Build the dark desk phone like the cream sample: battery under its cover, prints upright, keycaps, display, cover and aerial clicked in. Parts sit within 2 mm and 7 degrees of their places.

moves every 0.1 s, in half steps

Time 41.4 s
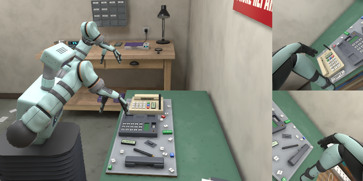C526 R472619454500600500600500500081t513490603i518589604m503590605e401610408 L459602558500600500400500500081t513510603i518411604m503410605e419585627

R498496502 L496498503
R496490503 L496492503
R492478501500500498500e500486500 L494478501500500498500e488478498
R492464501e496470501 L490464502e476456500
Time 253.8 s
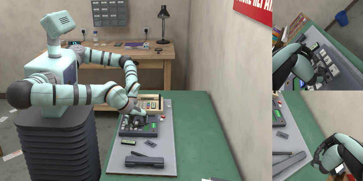C526 R497634445500600500594500534000t515533590i516542591m506537557e406578416 L481677513495600500508500600009t515476591i515448592m506462553e476619607

L498502502
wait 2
Lt500496498i501504498
Lt500500499i500501500
Lt500501500i500499500
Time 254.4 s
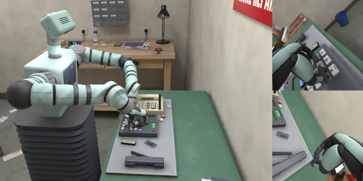C526 R497634445500600500594500534000t515533590i516542591m506537557e406578416 L481677513495600500507500600009t515476591i515448592m506462553e476620607

Lt500502500i500498500
Lt500503500i500497500
Lt499504500i499496500
Lt500501500i499495501
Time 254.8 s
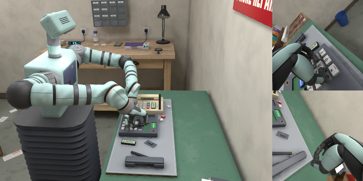C526 R497634445500600500594500534000t515533590i516542591m506537557e406578416 L481677513495600500508500600011t515479591i515447591m506462553e476620608

Li499495501
L498492500t500499500
L498482500
L500476502i500498500m500501502
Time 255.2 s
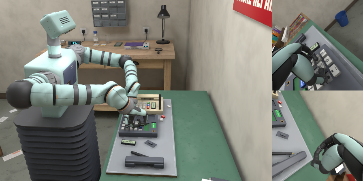C526 R497634445500600500594500534000t515533590i516542591m506537557e406578416 L481675513495600500508500600015t514479591i514442592m506462553e477619607

L507472503i500500499m500501505
L509478502i500501500m500502506
L504488501t500499500i500501500m500501506
Lm500500505
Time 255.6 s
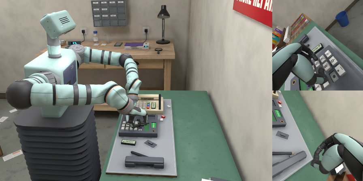C526 R497634445500600500594500534000t515533590i516542591m506537557e406578416 L483672513495600500508500600013t514479591i514443592m506464559e477617608

hold
hold
L496502503t500496500i500505500
L494506503i501505500
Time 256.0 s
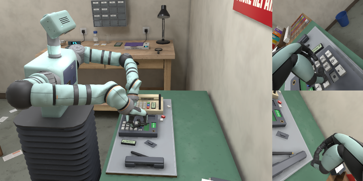C526 R497634445500600500594500534000t515533590i516542591m506537557e406578416 L483672513495600500508500600013t514478591i514443592m506464562e477617608

L494506501t500496500i501505500
L494506501i501505500
L492508503t500498500i500505500
L492508503i500505500
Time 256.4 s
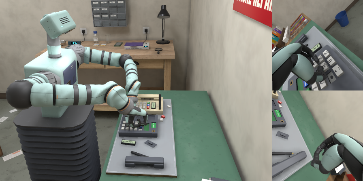C526 R497634445500600500594500534000t515533590i516542591m506537557e406578416 L482674513495600500508500600005t515474591i515450592m506463562e477618608

L494508503t500498500i500505500
L496508503t500497500i501505500
L498510502t500496499i501505499
L498512502t500496499
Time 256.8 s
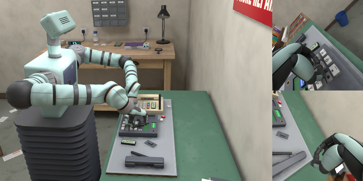C526 R497634445500600500594500534000t515533590i516542591m506537557e406578416 L481677513495600500508500600000t515471591i516456592m506463562e476620607

L498516502t500496500
L498520502
Lt500498501
L498514502
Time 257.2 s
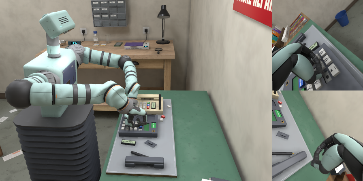C526 R496634446500600500594500534000t515533590i516542591m506537557e406578416 L481677513495600500507501600000t514468589i517458590m506463562e476621607

L498502502
L500486502t500498502
L504470501t500497501
L507462503t500496500
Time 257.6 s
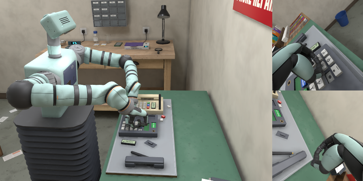C526 R497635445500600500594500534000t515533590i516542591m506537557e406579416 L482676513494600500507500600000t514467591i516457591m506463562e477619607

L503474504t500497498i500503498
L498488502t502492495i502509495m500500498
Lt503487491i503514491m500500497
Lt503486491i503514491
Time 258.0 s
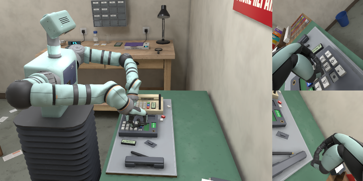C526 R497634445500600500594500534000t515533590i516542591m506537557e406578416 L482672513495600500508500600000t514466590i516458591m506463560e477617608

R499498506 L498494502i503513490m500500497
R504494522500496500500t500498500i500503500m500500501 L498474502500498500500t502489493i502510493m500500497e504478501
R512488543500492500500t499491501i498511501m499500504e530490511 L499448504t501494496i501505496
R521490567500486500500t500487501i498516501m499500505 L499424508500496500500t500499499i500501499m500500497
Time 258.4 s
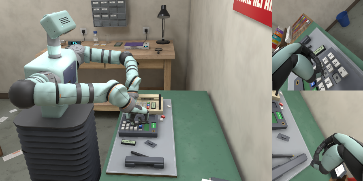C526 R498634450500600500593500536000t514531590i516545591m506537558e409578417 L483666513495600500507500600000t515466590i516458591m506463557e478612608

R529494588500480500500t500488502i498514501 L501406516500492500500
R532498598500474500500t500493500m500500502 L505398529500488500500t500499499i500500499m500499498
R535498601500470498500 L512400543500484498500m499500500
R535496603500468498500 L517414560500478498500m500500501
